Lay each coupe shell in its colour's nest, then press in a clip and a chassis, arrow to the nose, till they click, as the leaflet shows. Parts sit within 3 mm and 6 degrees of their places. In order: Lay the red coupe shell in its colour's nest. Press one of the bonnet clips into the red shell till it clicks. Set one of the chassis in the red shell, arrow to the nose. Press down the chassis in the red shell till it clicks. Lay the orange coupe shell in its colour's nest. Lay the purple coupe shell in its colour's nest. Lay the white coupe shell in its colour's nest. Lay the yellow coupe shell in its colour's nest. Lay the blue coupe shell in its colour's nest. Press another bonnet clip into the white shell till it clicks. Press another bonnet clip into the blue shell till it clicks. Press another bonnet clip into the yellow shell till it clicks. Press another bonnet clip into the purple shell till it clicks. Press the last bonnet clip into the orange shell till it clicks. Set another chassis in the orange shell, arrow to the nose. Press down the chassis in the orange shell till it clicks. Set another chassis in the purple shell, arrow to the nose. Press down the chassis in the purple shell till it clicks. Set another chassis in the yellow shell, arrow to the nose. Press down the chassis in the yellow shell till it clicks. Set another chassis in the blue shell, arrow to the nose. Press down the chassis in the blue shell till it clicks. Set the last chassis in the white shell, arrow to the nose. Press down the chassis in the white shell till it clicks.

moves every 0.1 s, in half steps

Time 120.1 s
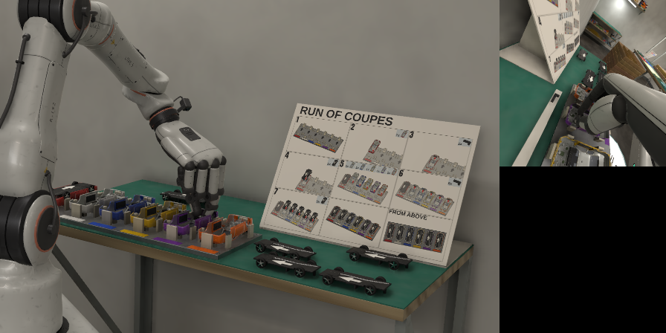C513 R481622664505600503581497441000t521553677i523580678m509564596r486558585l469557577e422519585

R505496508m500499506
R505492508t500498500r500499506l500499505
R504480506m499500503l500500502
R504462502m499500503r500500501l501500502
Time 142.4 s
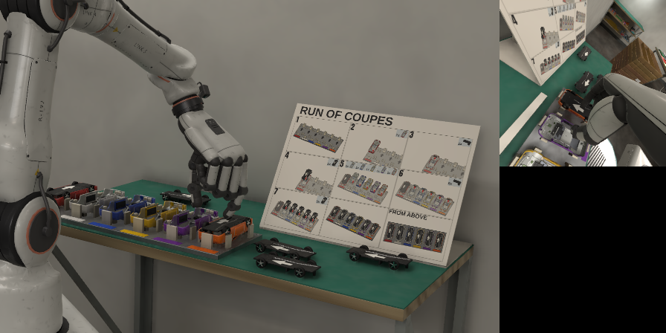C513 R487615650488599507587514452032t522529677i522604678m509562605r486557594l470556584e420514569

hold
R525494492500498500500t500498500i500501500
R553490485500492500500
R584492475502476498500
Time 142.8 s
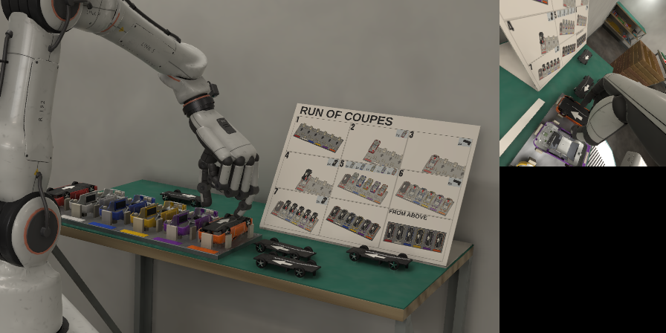C513 R495614648487599506589514456034t521528677i522605678m509562605r486557594l470556584e421514569

R606496469504456494500
R618498465505440490500
R616498465507434488500
R598498470507440488500
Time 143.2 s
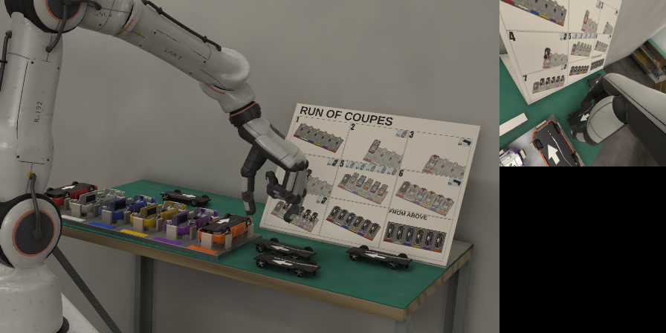C513 R520614641489599504599511500035t521528677i522605678m509562605r486557594l470556584e423514565

R578496475505450488500
R567494480505454488500
R563496480505458490500
R559498482502462492500
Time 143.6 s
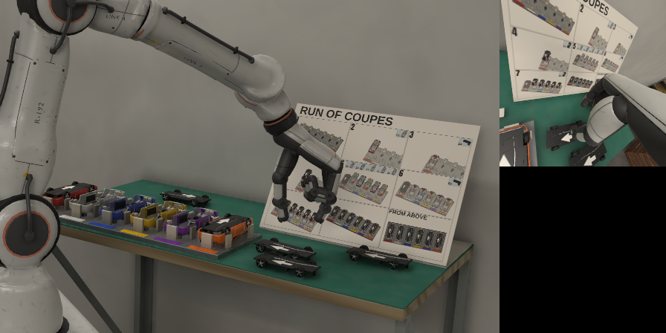C513 R534614637493600502594506533035t521528677i522605678m509562605r486557594l470556584e427514565

R555498483502462492500
R553496483502462494500
R555498481502464494500
R561498482502464494500
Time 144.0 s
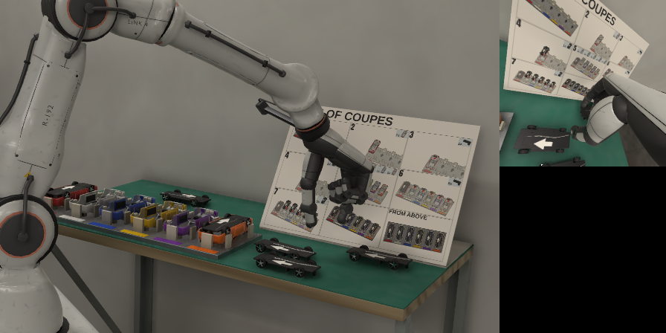C513 R547614634496600501581503559035t521528677i522605678m509562605r486557594l470556584e436516566

R563498482502462494500
R563498482502462496500
R573506479502460496500
R590518476502456496500
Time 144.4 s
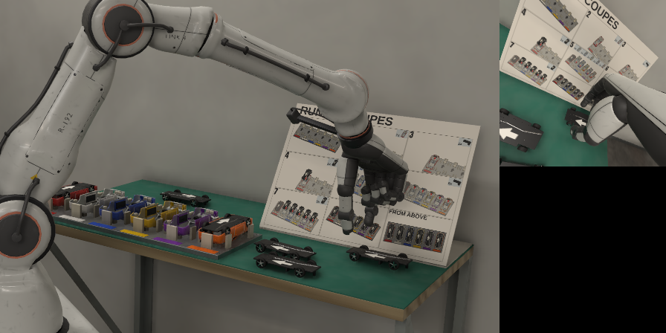C513 R563615629499600500560501580035t522528677i522605678m509562605r486557594l470556584e450522568

R575534479502466496500
R541546489502482498500
R510534497
hold
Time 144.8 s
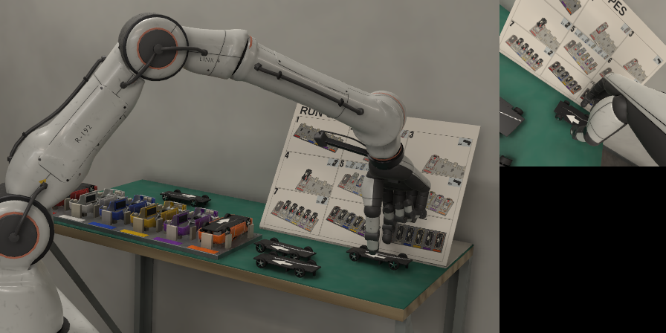C513 R571622627500600500549500587035t522528677i522605678m509562605r486557594l470556584e464530568

R498500500500500498500
hold
hold
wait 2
R496498500
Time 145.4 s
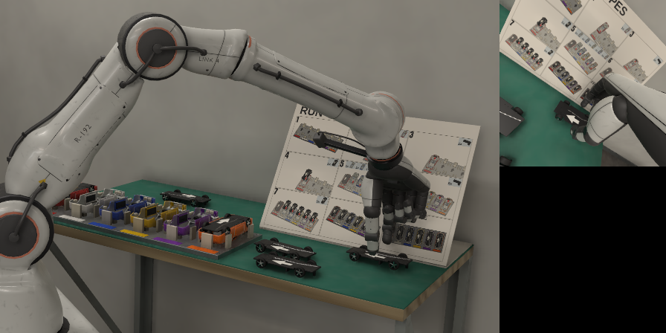C513 R571622627500600500549500587035t522528677i522605678m509562605r486557594l470556584e464530568

hold
hold
R498500500
R498508500502502500500
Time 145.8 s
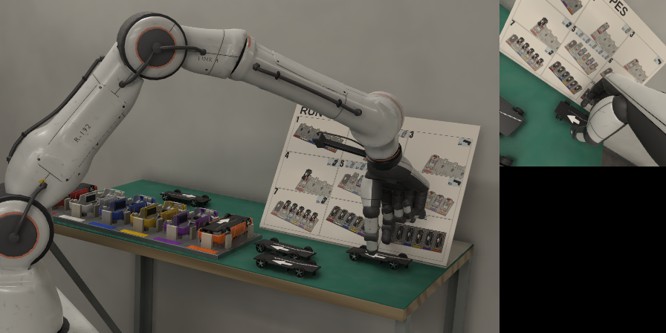C513 R571623628501600500549499587035t522528677i522605678m509562605r486557594l470556584e463530568

R498518500502504500500
R498522498
R498520500
R498516500
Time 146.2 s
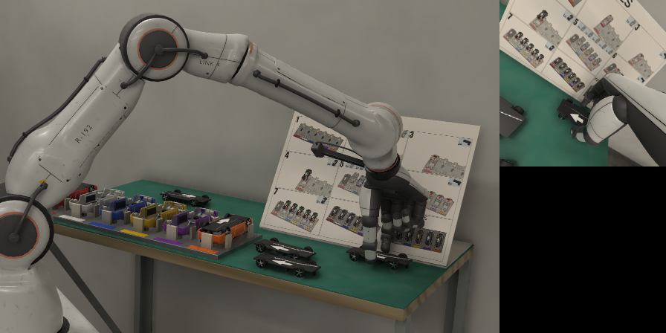C513 R571628628500600501550499586035t522528677i522605678m509562605r486557594l470556584e464530569

R498512500
R498506498
hold
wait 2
Rt500506500i500493500
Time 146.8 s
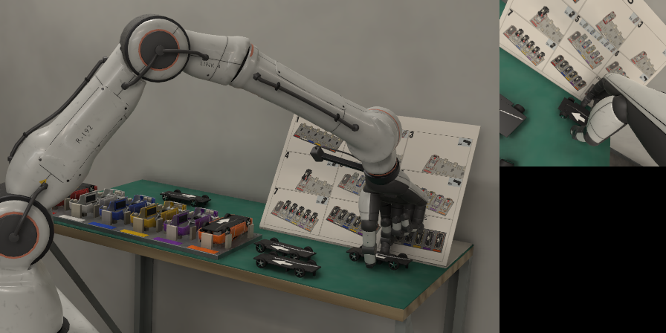C513 R571629628500600501550499587034t522528677i522605678m509562605r486557594l470556584e465531569

Rt500512500i500488500
Rt500504500i500495500
R500498500t500505499i500495499m500500499r500500499l500500499
Rt500510497i501490497m500500496r500500496l500500496
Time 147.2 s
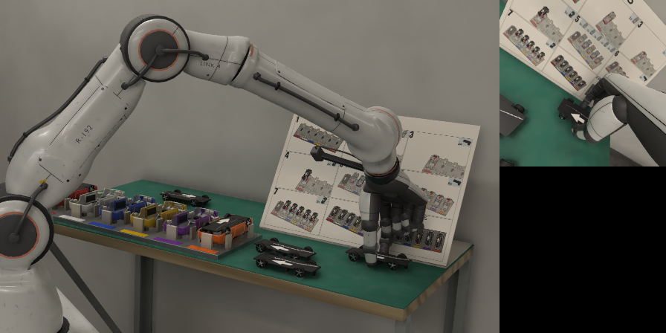C513 R571629628500600501550499587027t522532677i522599679m509562605r486557594l470556584e465531569

Rt501516496i502485496m500500495l501501496
Rt501515497m500500495r500500496l501501496
Rt501516497i501485497m500500496r500500496l501501497
R498484500m500500496r500500496l501501497
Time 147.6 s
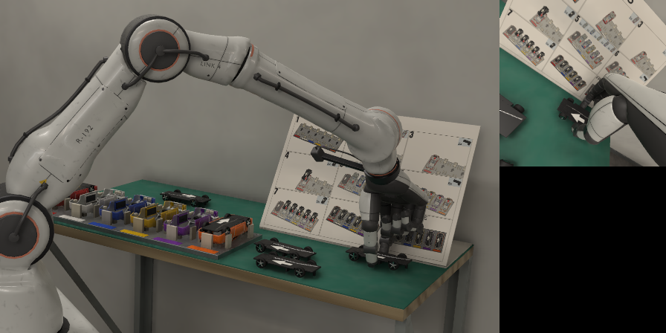C513 R571629628500600501550499587025t521533676i522598678m509562599r486557588l470557579e465531569

R498464500m500500496r500501496l500501497
R486438503500508500500t501515497m500500496r500501496l500501497
R463420510500522500500m500500496r499501496l500501497
R439428518500532500500m500500496r499501496l500501497
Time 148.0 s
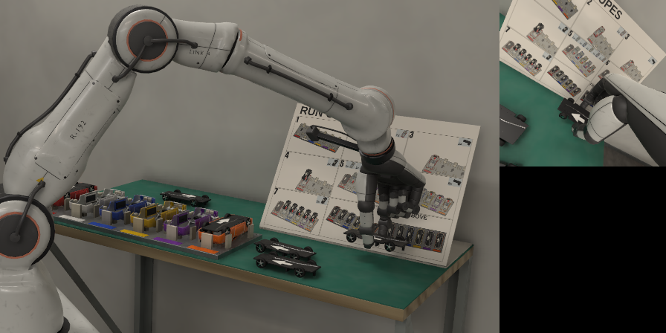C513 R567618629500600501557499582025t521534676i521599678m509562593r486558583l470558575e457526568

R422460523500536500500
R416486525498538500500m500501497r500502498l500501498
R424494523498536500500
R433496520498534500500
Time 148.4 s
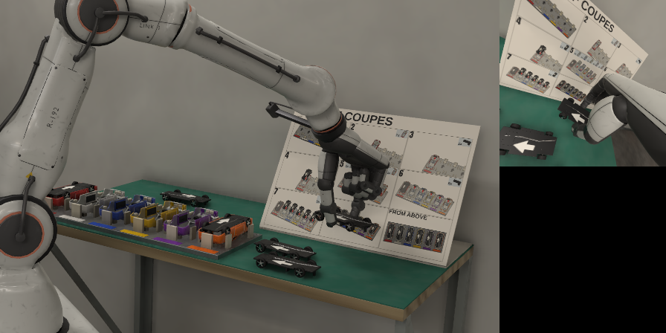C513 R551612634501600502577498563026t521534676i521599678m509563589r486560580l469560572e438517566

R439500516498532502500m500501499r499502499
R441500518498530502500
R441500518498530500500
R443500516498532500500
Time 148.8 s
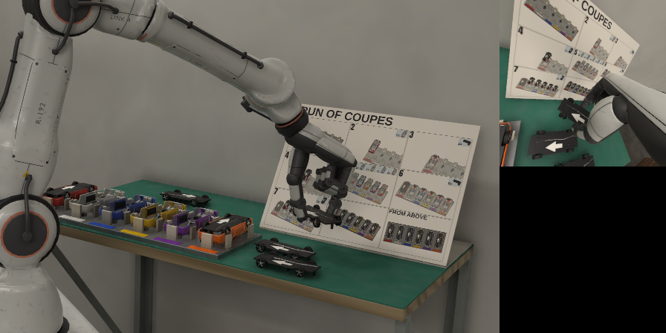C513 R538612638501600501590498543026t521534676i521599678m509564589r485561579l469560572e428514564

R443500516498532502500
R443500516498532502500
R433500520498538502500
R420500523498546502500
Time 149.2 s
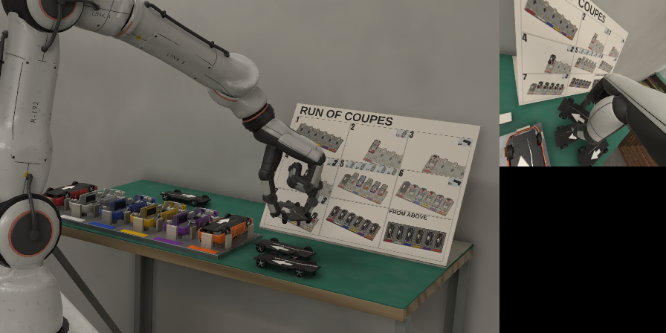C513 R525612642501600502598499518026t521534676i521599678m509564589r485561579l469560572e422513563

R408498528496552500500
R398500532496556500500
R390500533498556502500
R386502535498552504500
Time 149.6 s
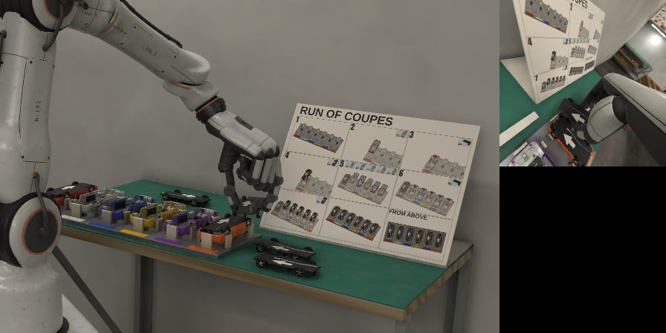C513 R504612648503600501597497476026t521534676i521599678m509564589r485561579l469560572e419514566

R390502533498544504500
R394504531498534506500
R406508526498522506500
R435514518498510506500
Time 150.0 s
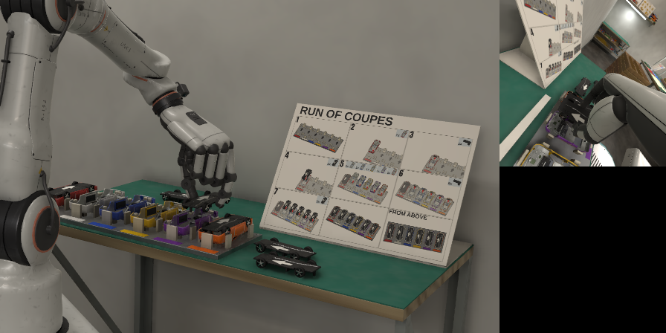C513 R481612655503600501587497452026t521534676i521599678m509564589r485561579l469560572e419515573

R461516512
R484510503
hold
R500498498500500502500
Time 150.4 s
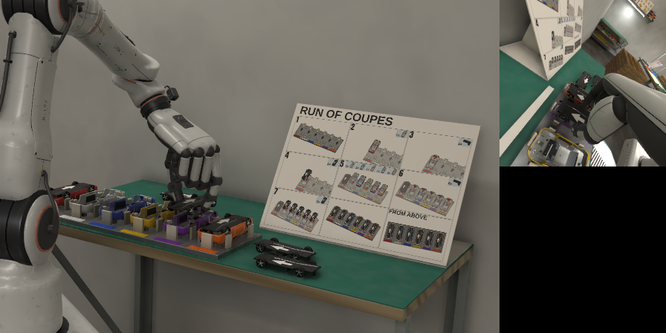C513 R476614656502600500587498451026t521534676i521599678m509564589r485561579l469560572e418515575

R500498498
R498502498
R498508496500498502500
R500512498
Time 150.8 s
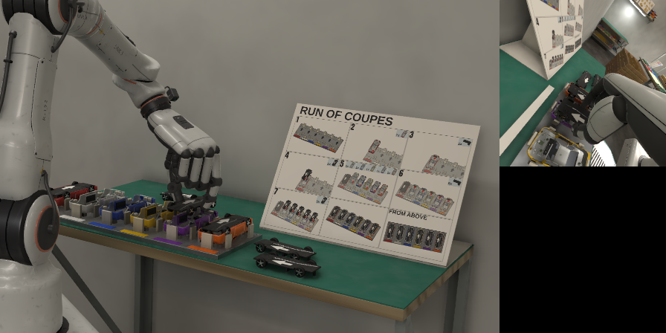C513 R476615656501600500587499451026t521534676i521599678m509564589r485561579l469560572e418515575

R500514498500498500500
R500512498t500515497
R500508498
R500506498
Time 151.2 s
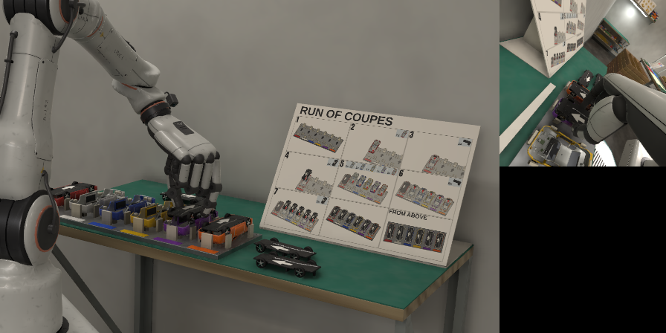C513 R476618657501600499588499452026t521534676i521599678m509564589r485561579l469560572e419515576

hold
hold
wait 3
R502498496
hold
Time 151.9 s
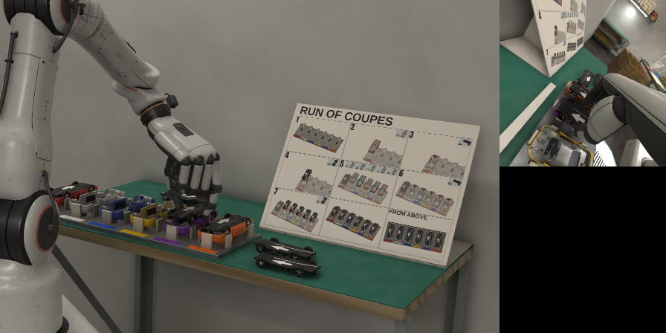C513 R476619656501600499588499452026t521534676i521599678m509564589r485561579l469560572e419515576

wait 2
Rt500509498i501491498
Rt500502500i500498500
Rt500499500i500501500
Rt500499500i500501500
Rt500498500i500502500
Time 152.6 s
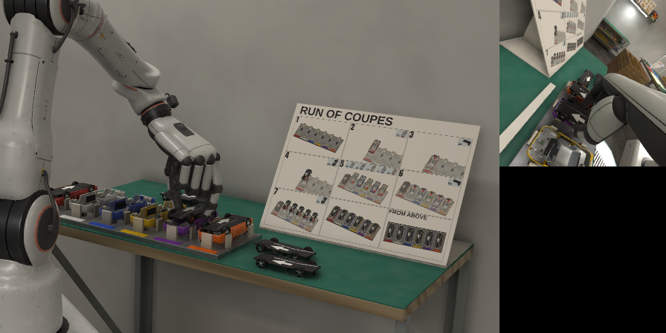C513 R476619656501600499588499452029t520532677i521601678m509564589r485561579l469560572e419515576

Rt500498500i500502500
Rt500498500i500502500
Ri500502500m500499505r500498503l501498503
Rt501499500m500498510r501497505l500498505
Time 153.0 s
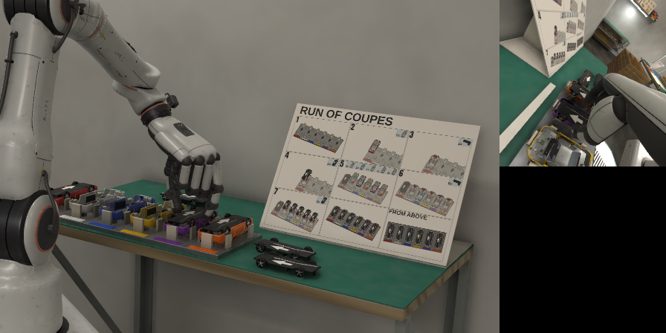C513 R476619656501600499588499452032t520530676i521603678m509564590r485561580l469559573e419515576

Rt501500500i501500500m500497511r501497509l500497508
R500494498m500500509r501500506
R498482498502500502500m500500506r500499504l501500504
R490472501504500506500r499500503l501500502
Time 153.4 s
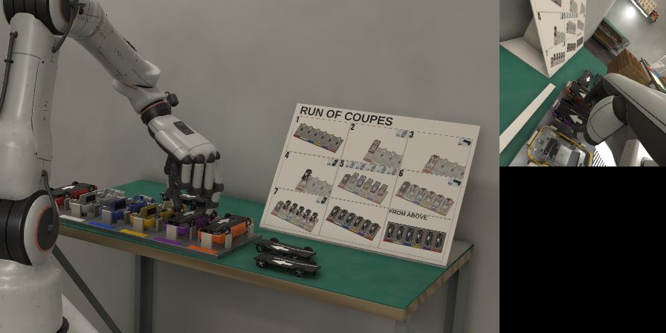C513 R476617656501600500588499452031t521530676i522603678m509562602r486558589l469556581e419515575

R475474510507500514500m500500503r499500503l501500502
R467484518511500519500r500500503l500500502
R471498514509500515500r500500503l501500502
R480504507505500508500r500499502
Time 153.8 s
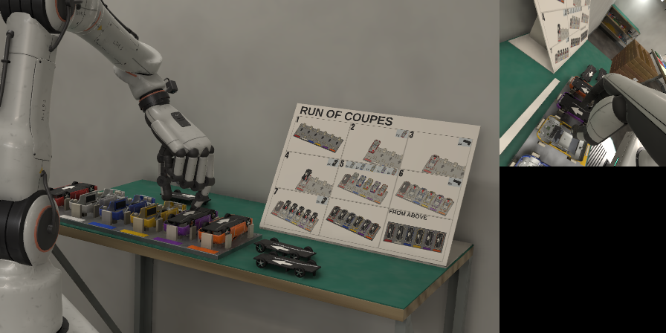C513 R470614660490599506587511452031t521530676i522603678m509561605r486558592l469556583e418515573

Rl501499501
R498498500502500502500
hold
hold
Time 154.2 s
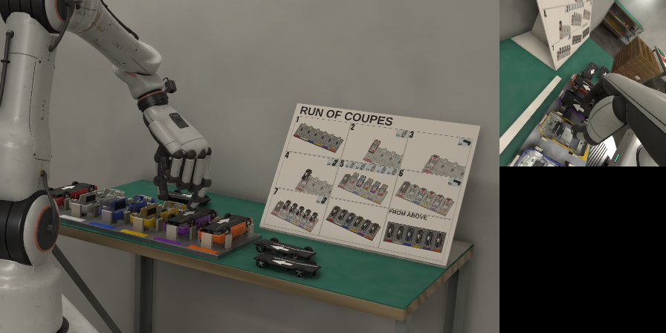C513 R468614661488599507587514452031t521530676i522603678m509561605r486557594l470556584e418515573

R502506496
R502514496
R500518496
R500516498
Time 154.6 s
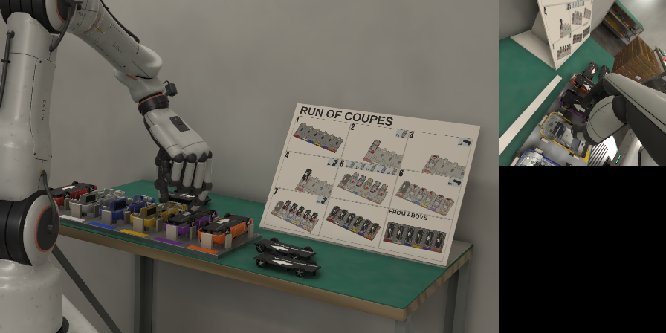C513 R469616660489599507587513452031t521530676i522603678m509561605r486557594l470556584e418515573

R498522498
R498524498
R496524498
R496520498i499503501
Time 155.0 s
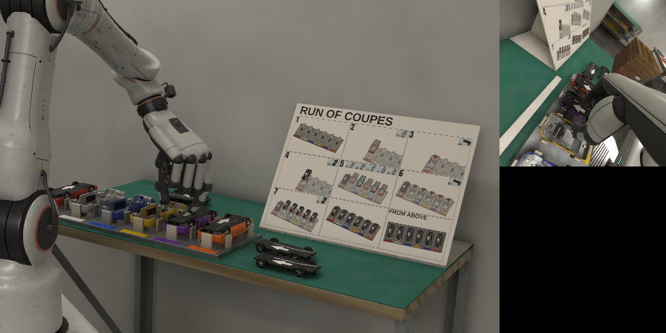C513 R469617660491599507587512452030t521530676i521600677m509561605r486557594l470556584e418515573

R496504498i499504501
R496486498
R498484498i500504501
Ri500501500
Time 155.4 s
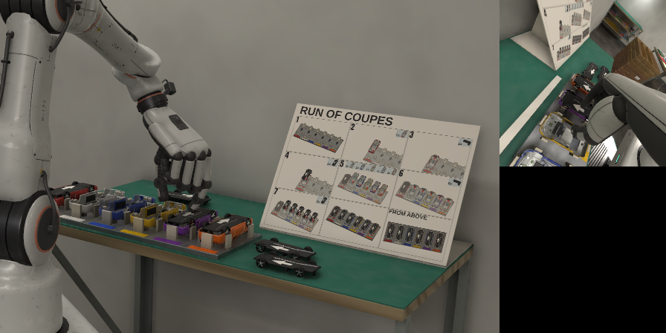C513 R468615660489599507587513452032t521530676i521605678m509562605r486557594l470556584e418515573

Ri500499500
hold
R500498500t500497500i500501499
R501494518500498500500
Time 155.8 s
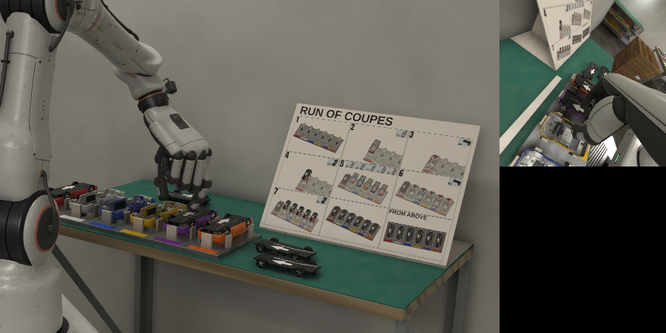C513 R469615661488599507587514452032t521529676i521604678m509562605r486557594l470556584e418515573

R499490542500494500500
R497492572502472496500i500501500
R498496594504450492500
R498498596505436490500
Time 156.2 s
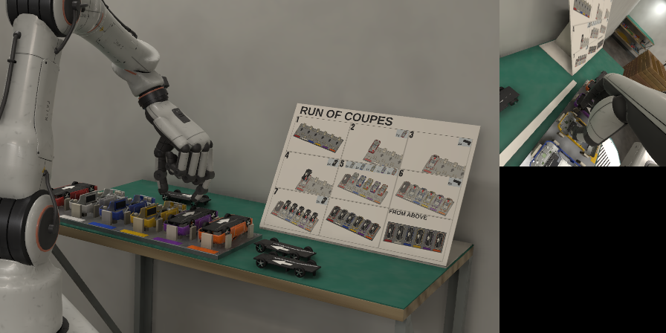C513 R468614675490599505595511470035t521527676i521606678m509562605r486557594l470556584e419517580

R498498590507430490500
R499496582506428492500
R497496580506428492500
R497496578506428492500
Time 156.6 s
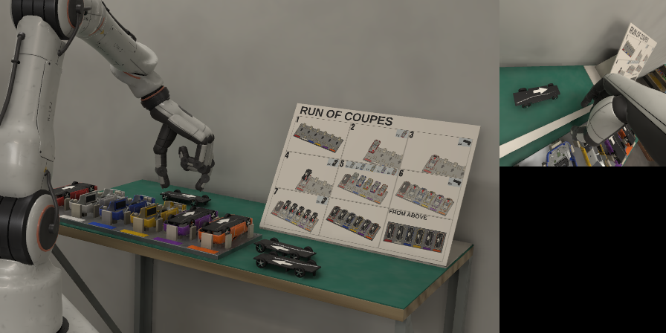C513 R468614694493600501597506523035t521527676i521606678m509562605r486557594l470556584e420518584

R497498576506428492500
R499496580506428492500
R499498584506430494500
R498512588504436494500
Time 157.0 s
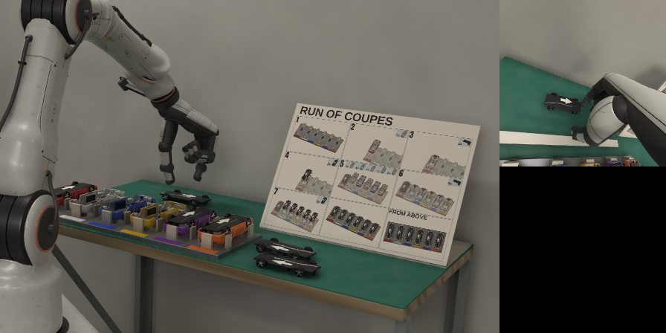C513 R467614712498600499571502570035t521527676i521606678m509562605r486557594l470556584e423520589

R501526582504444494500
R501536552504466498500
R503536518506486500500
R500522500
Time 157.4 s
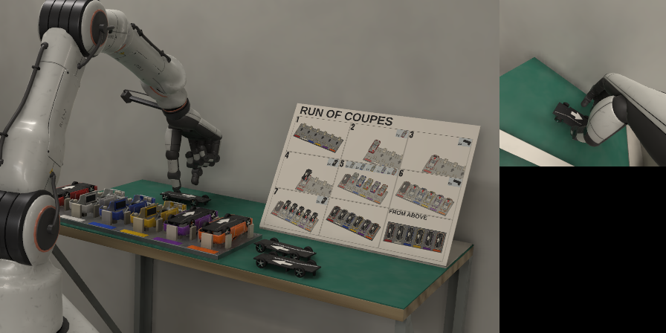C513 R467622724501600499549501587035t521527676i521606678m509562605r486557594l470556584e427526599

hold
hold
hold
R500508498
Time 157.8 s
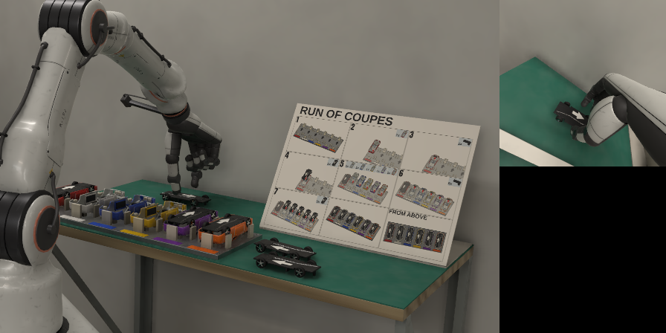C513 R467622724500600501549499587035t521527676i521606678m509562605r486557594l470556584e427525598

R498518498500498500500
R498524498
R498520498502498500500
R500516498
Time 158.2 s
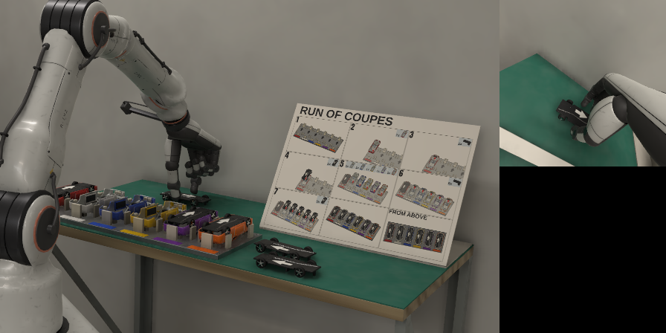C513 R467627725500600501548499588035t521527676i521606678m509562605r486557594l470556584e427526600

R500512496
hold
R498500498
hold
hold
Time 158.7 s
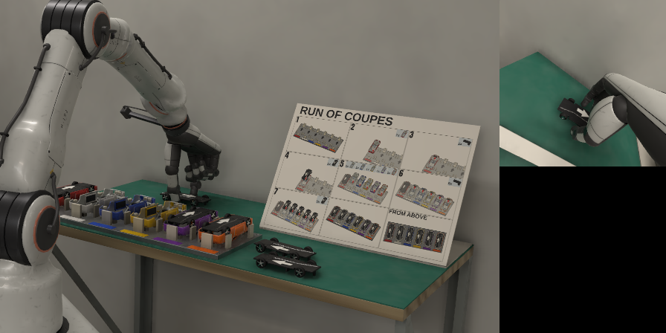C513 R467629724500600501547499588035t521527676i521606678m509562605r486557594l470556584e427526600

Rt500503500i500498500
Rt500509500i500493500
Rt500512500i500489500
Rt500510500i500489500
Rt500501500i500499500
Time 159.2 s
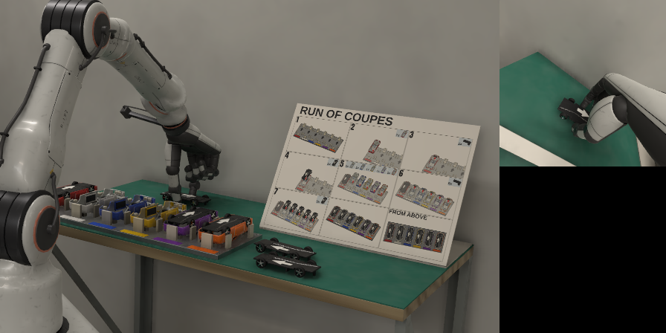C513 R467629724500600501547499588026t521534677i521600678m509562605r486557594l470556584e427526600

Rt501506498i501494498m500500497r500501497l500500498
Rt502512497i502488497m500499495r500500496l501500496
Rt501514497r500500496l501501496
Rt501515497i502486497m500500495r500500496l501501496
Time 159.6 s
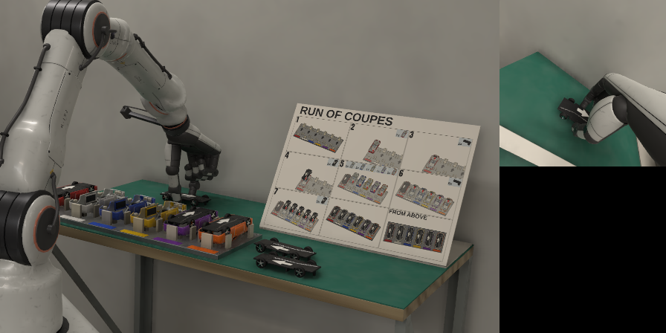C513 R467629724500600501547499588024t521534676i522600678m509561601r486557590l470556581e427526600

Rm500500495r500500496l501501496
R500494498r500501496
R500474498i501486497m500500496r500501496l500501497
R500452494500498500500m500500496r500501496l500501497
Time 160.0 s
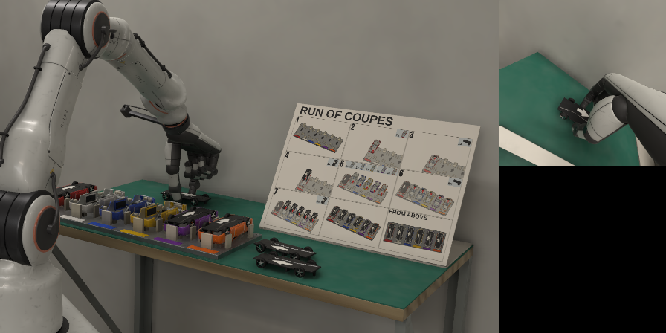C513 R467627724500600501547499588024t521535676i522600678m509561595r486558585l470557577e427526599

R497440482500482500500
R494440470500468500500t501515497m500501497r499501497l500501497
R494442464500460500500
R493458457500458502500m500502498r499502498l500501498
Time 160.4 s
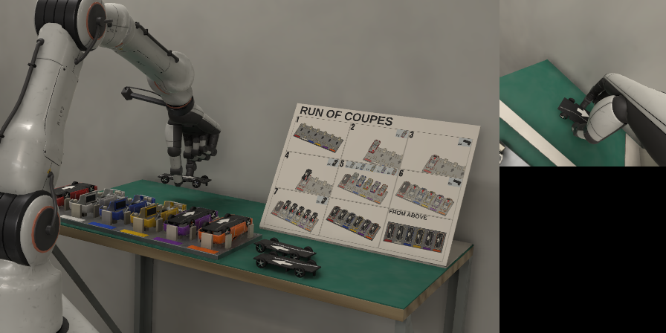C513 R466615719501600501529498596025t521535676i521599678m509562591r486559581l469559573e427522592

R493480451500456502500
R493492447498456502500m500502498r500502499
R493494445498454502500
R492496443500450504500
